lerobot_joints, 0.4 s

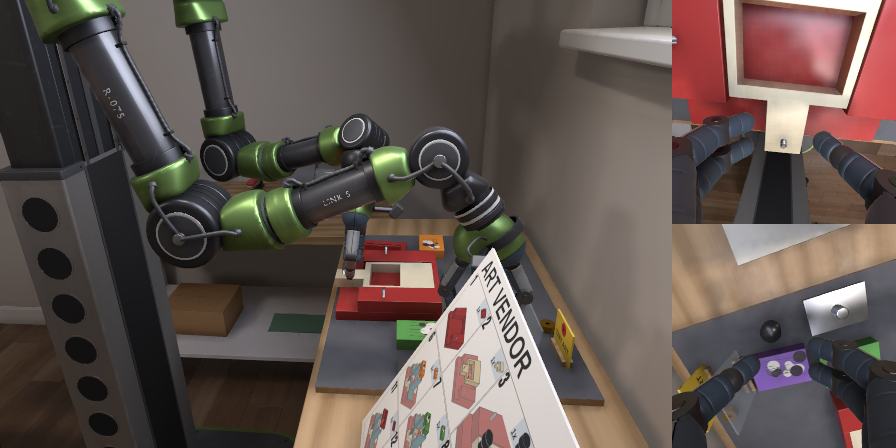R joints -2 12 99 -9 -73 -166, 594 -222 115, -1 0 -100, -98 21 1, 39, tips 0 -28 146, 12 27 146, -12 27 147. L joints -24 -2 109 38 -93 123, 391 7 76, -11 1 -99, 1 -100 -1, 48, tips 0 33 145, 12 -32 146, -12 -32 147. Torso joints 730. Base. Camera 479 -817 506, -13 91 -39, 99 12 -5
{"right_j1.pos": -1.8, "right_j2.pos": 11.7, "right_j3.pos": 99.4, "right_j4.pos": -9.2, "right_j5.pos": -72.8, "right_j6.pos": -166.4, "right_grip.pos": 31, "right_thumb_x.pos": 0.0, "right_thumb_y.pos": -28.4, "right_thumb_z.pos": 145.6, "right_index_x.pos": 11.5, "right_index_y.pos": 27.4, "right_index_z.pos": 146.5, "right_middle_x.pos": -11.5, "right_middle_y.pos": 27.4, "right_middle_z.pos": 146.5, "left_j1.pos": -23.6, "left_j2.pos": -2.0, "left_j3.pos": 108.9, "left_j4.pos": 37.8, "left_j5.pos": -92.9, "left_j6.pos": 123.3, "left_grip.pos": 38, "left_thumb_x.pos": 0.0, "left_thumb_y.pos": 32.6, "left_thumb_z.pos": 145.3, "left_index_x.pos": 11.5, "left_index_y.pos": -32.1, "left_index_z.pos": 146.3, "left_middle_x.pos": -11.5, "left_middle_y.pos": -32.1, "left_middle_z.pos": 146.8, "t1.pos": 730.2, "forward.pos": 0.0, "left.pos": 0.0, "turn_left.pos": 0.0}

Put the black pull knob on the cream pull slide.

{"right_j1.pos": -1.0, "right_j2.pos": 12.5, "right_j3.pos": 91.0, "right_j4.pos": -9.3, "right_j5.pos": -64.5, "right_j6.pos": -165.8, "right_grip.pos": 31, "right_thumb_x.pos": 0.0, "right_thumb_y.pos": -28.6, "right_thumb_z.pos": 145.7, "right_index_x.pos": 11.5, "right_index_y.pos": 27.5, "right_index_z.pos": 147.1, "right_middle_x.pos": -11.5, "right_middle_y.pos": 27.5, "right_middle_z.pos": 147.1, "left_j1.pos": -11.3, "left_j2.pos": -5.2, "left_j3.pos": 119.6, "left_j4.pos": 36.8, "left_j5.pos": -96.3, "left_j6.pos": 125.9, "left_grip.pos": 82, "left_thumb_x.pos": 0.0, "left_thumb_y.pos": 62.0, "left_thumb_z.pos": 145.4, "left_index_x.pos": 11.5, "left_index_y.pos": -60.7, "left_index_z.pos": 146.5, "left_middle_x.pos": -11.5, "left_middle_y.pos": -60.5, "left_middle_z.pos": 146.8, "t1.pos": 730.3, "forward.pos": 0.0, "left.pos": 0.2, "turn_left.pos": 0.0}
